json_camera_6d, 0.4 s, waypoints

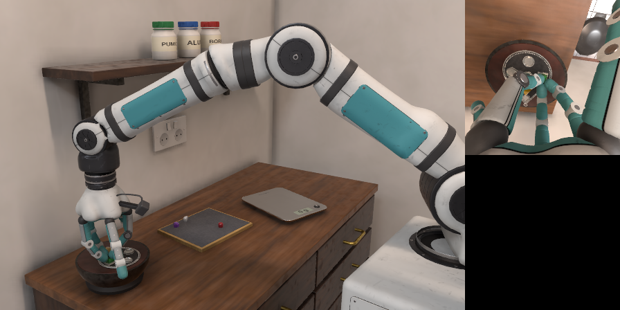R -257 202 932, 1 96 28, -98 6 -16, 4, tips 0 -8 146, 113 -37 129, 7 8 147, -7 8 147, -112 -36 130. Base. Camera 540, -1 -96 -28
{"arm": {"position": [-0.257, 0.202, 0.932], "rotation": [0.175, 0.279, -0.944, -0.985, 0.059, -0.165], "gripper": 0.004, "thumb": [0.000, -0.008, 0.146], "index": [0.113, -0.037, 0.129], "middle": [0.007, 0.008, 0.147], "ring": [-0.007, 0.008, 0.147], "little": [-0.112, -0.036, 0.130]}, "base": [0.000, 0.000, 0.000]}

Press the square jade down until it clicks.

{"arm": {"position": [-0.257, 0.189, 0.932], "rotation": [0.167, 0.279, -0.946, -0.986, 0.056, -0.157], "gripper": 0.026, "thumb": [0.000, -0.028, 0.150], "index": [0.113, -0.036, 0.128], "middle": [0.011, 0.015, 0.147], "ring": [-0.011, 0.015, 0.147], "little": [-0.113, -0.037, 0.130]}, "base": [0.000, 0.000, 0.000]}
